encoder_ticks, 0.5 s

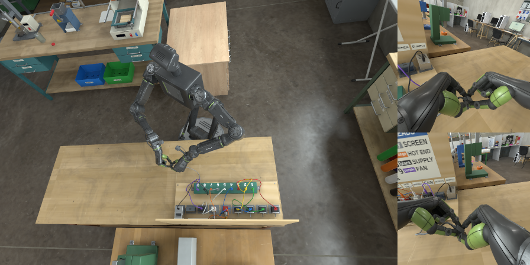R joints 61 1 -76 79 43 -46 78, 484 231 107, -21 63 -75, 96 28 -3, 0, tips 15 36 124, 16 57 126, 7 45 63, -10 43 56, -22 42 51. L joints 62 79 -84 117 46 -25 98, 479 251 117, 18 -69 -70, -94 -33 7, 1, tips 15 -35 124, 17 -56 126, 6 -45 64, -10 -42 57, -22 -41 52. Torso joints 468. Base. Camera 584 828 1492, -26 -38 -89, -61 78 -15
2747,2064,1178,2950,2542,1526,2930,0,15,36,124,16,57,126,7,45,63,-10,43,56,-22,42,51,2754,2941,1094,3385,2572,1767,3163,1,15,-35,124,17,-56,126,6,-45,64,-10,-42,57,-22,-41,52,468,0,0,2048

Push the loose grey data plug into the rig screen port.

2747,2063,1178,2949,2542,1526,2930,9,15,28,124,15,65,126,7,45,64,-10,43,57,-21,41,51,2753,2940,1094,3385,2569,1767,3164,0,17,-52,119,19,-39,119,6,-45,63,-10,-42,56,-21,-41,51,468,0,0,2048
